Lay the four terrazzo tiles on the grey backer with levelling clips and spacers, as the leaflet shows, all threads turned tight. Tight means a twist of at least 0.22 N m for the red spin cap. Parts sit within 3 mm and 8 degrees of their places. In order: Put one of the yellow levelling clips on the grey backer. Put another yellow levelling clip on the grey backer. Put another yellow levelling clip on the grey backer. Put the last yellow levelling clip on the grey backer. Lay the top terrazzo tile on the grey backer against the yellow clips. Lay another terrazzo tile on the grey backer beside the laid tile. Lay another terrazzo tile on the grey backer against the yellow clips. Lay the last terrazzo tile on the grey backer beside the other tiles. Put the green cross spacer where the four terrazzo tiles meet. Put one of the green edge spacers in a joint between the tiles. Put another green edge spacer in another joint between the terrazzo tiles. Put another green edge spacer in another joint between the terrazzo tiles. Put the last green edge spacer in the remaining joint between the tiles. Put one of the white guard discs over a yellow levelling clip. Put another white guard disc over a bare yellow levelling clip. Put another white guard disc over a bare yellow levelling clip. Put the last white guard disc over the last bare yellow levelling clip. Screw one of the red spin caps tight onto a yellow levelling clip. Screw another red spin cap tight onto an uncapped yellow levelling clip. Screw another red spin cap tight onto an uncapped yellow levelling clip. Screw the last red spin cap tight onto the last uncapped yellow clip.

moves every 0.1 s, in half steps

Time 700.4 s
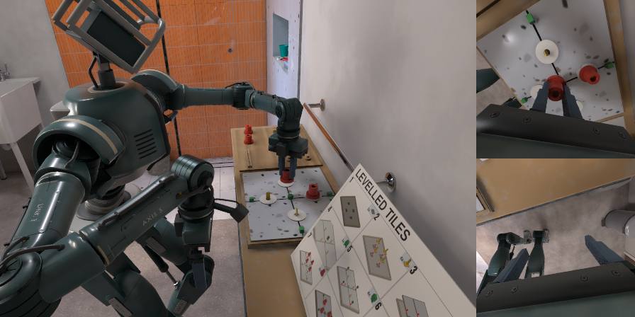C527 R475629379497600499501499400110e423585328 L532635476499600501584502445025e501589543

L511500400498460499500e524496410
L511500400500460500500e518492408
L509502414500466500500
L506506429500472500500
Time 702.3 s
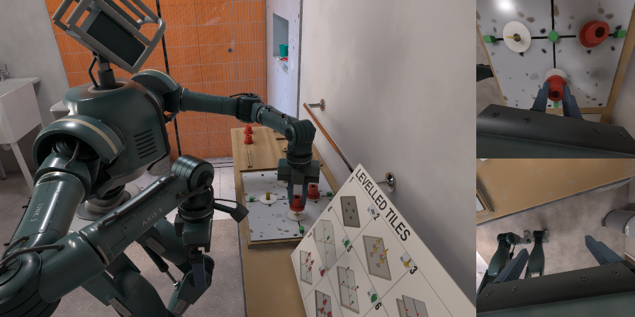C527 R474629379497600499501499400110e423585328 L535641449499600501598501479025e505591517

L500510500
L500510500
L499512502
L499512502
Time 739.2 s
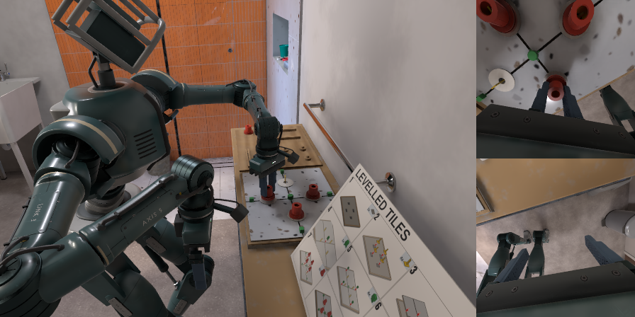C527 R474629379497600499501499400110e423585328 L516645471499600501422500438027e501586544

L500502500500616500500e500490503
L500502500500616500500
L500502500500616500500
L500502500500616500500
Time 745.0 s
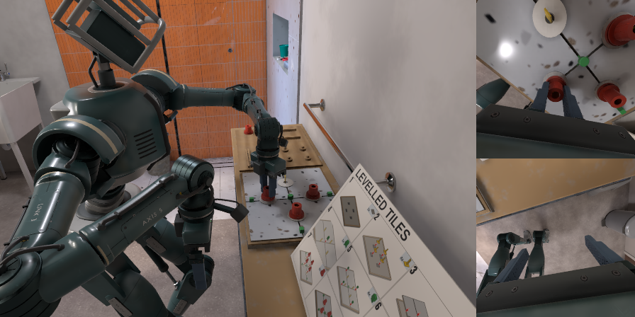C527 R475629379497600499501499400110e423585328 L516646471500600501561501420027e501589544

L497500500500616500500
L499502502502616501500
L499502502502616501500e502490501
L500500500502616501500
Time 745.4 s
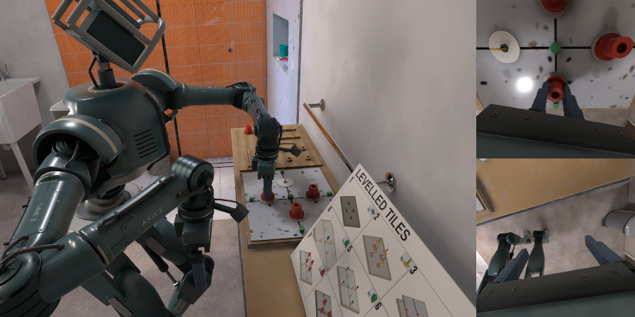C527 R474629379497600499501499400110e423585328 L516646471500600501472501404027e501587544

L500500500500614500500
L499500502500614500500e501492498
L499500502500616500500
L499500502502618501500
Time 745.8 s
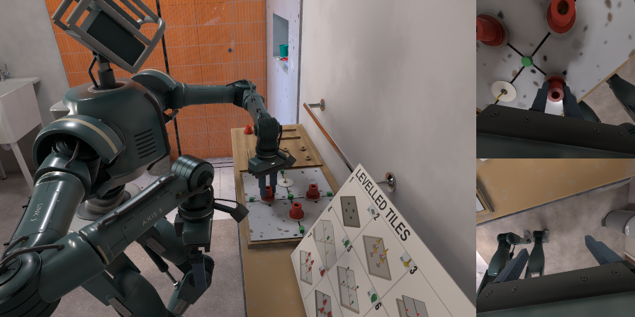C527 R475629379497600499501499400110e423585328 L516646471500600500410500456027e501586544

L500500503502616501500e502490497
L500500503502614501500
L500500503501614498500
L500500503501616498500e501492498
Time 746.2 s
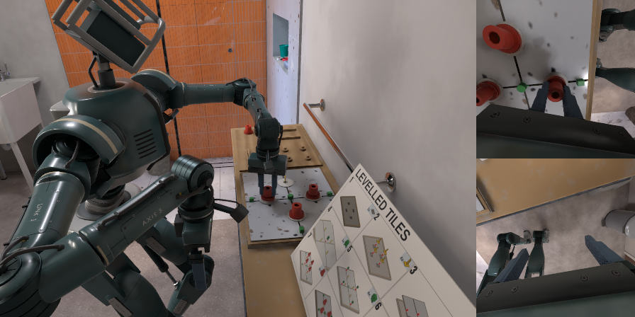C527 R474629379497600499501499400110e423585328 L516646471499600501404499527027e501584544

L502500501501616498500
L502500501501616498500
L502500501501614498500e502488497
L502500501500616500500
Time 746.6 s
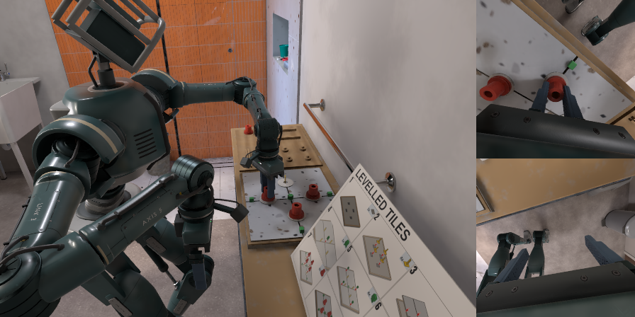C527 R474629379497600499501499400110e423584328 L516646471499600501464499593027e501583544

L502500501500616500500
L502500501500616500500
L500500500500616500500
L500500500501614498500e501492498
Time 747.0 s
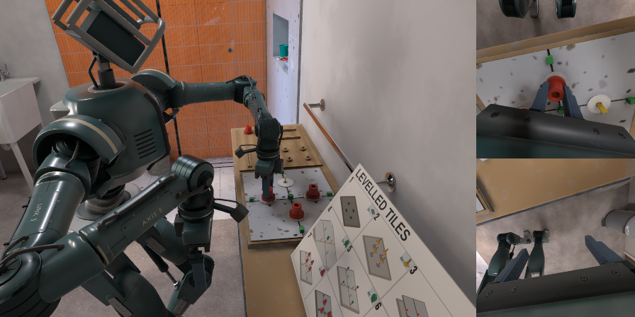C527 R474629379497600499501499400110e423585328 L516647471499600501545500589027e502582543

L500500500498616499500
L502500501498608499510
L500500500500568500500
L500500500500516500500
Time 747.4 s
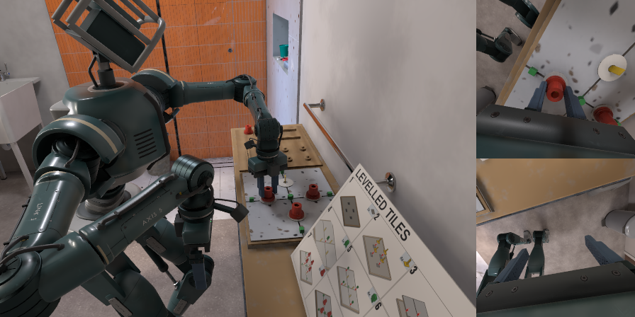C527 R475629379497600499501499400110e423584328 L516647471499600501592500539037e502581544

L501500498500456500500e501494498
L500500500500410500500
L498500499500390500500
L500502500500386500500
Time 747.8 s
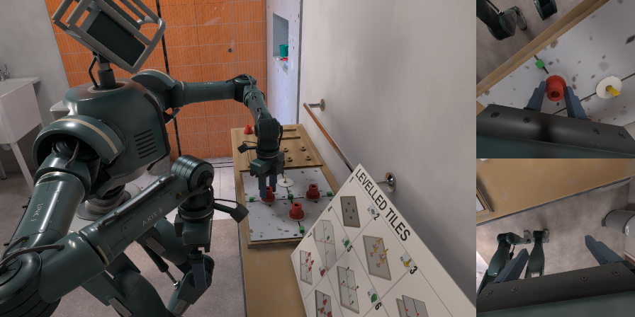C527 R474629379497600499501499400110e423585328 L516647471499600501561500579037e502581544

L500500500500384500500e499506502
L500500500500384500500
L500500500500386500500
L500502500502386501500e501500498
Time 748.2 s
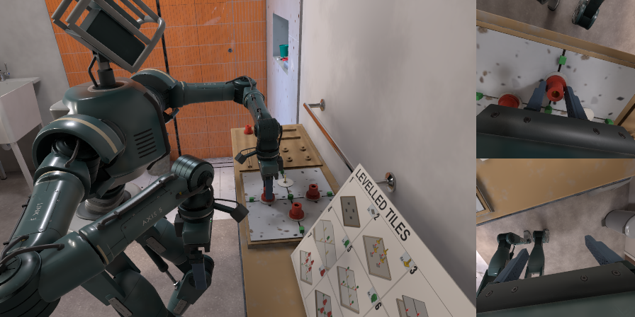C527 R474629379497600499501499400110e423584328 L516647471499600501483499598037e501583544

L500500500502386501500
L500498500500386500500
L500500500500384500500
L500502500500386500500
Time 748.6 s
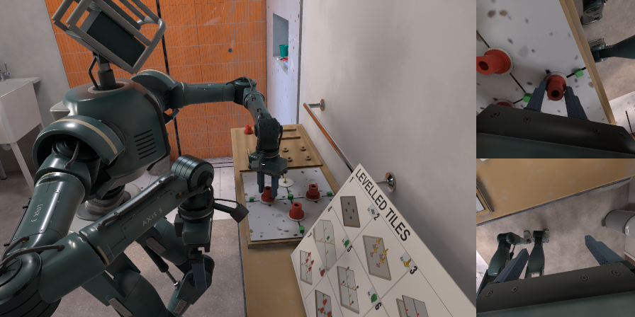C527 R474629379497600499501499400110e423585328 L516647471499600501416499554037e501584544

L500500500500386500500e499504502
L500498500500386500500
L500500500500386500500
L500502500502386501500
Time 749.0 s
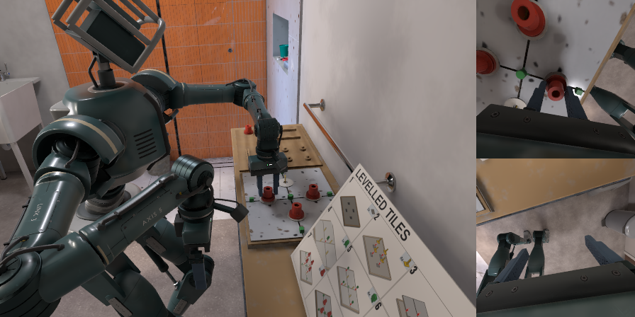C527 R474629379497600499501499400110e423585328 L516647471499600501403500475037e501585544

L500500500500384500500e499506502
L500500500500384500500
L500500500500384500500
L500500500500384500500e499504502
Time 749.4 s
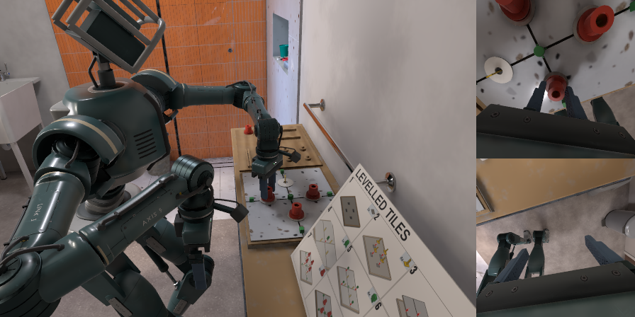C527 R474629379497600499501499400110e423585328 L516647471499600501453501412037e501587544

L500500500500384500500
L500500500500386500500
L500500500500386500500
L500500500500386500500e500508497
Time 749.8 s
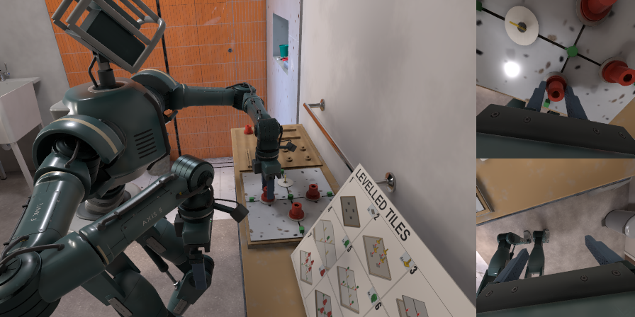C527 R474629379497600499501499400110e423585328 L516647471499600501534501406037e501589544

L500500500500386500500
L500500500500384500500
L500500500500384500500e498510499
L500500500500392500480
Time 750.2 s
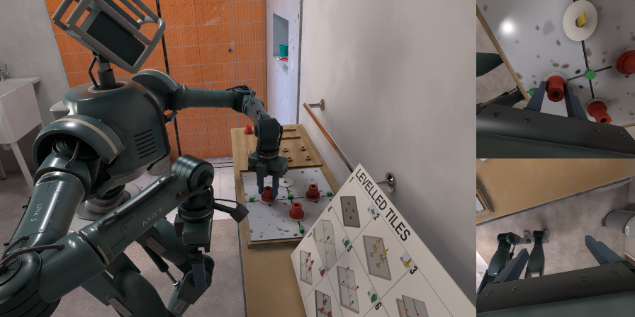C527 R474629379497600499501499400110e423585328 L516647471499600501592501461037e500591544

L500500500500430500500
L499502502500470500500
L500500500
hold
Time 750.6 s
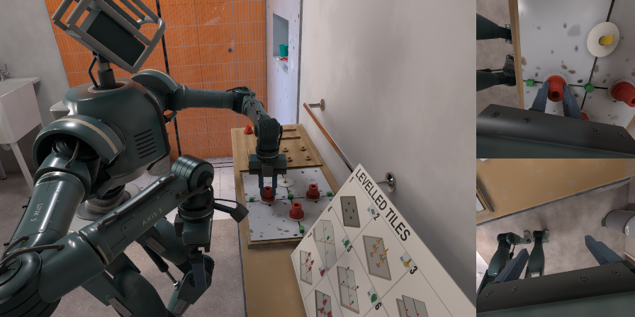C527 R474629379497600499501499400110e423585328 L516647471499600501600501493026e500592544

hold
L500500500500548500500
L500502500500594500500e503486500
L500502500500614500500
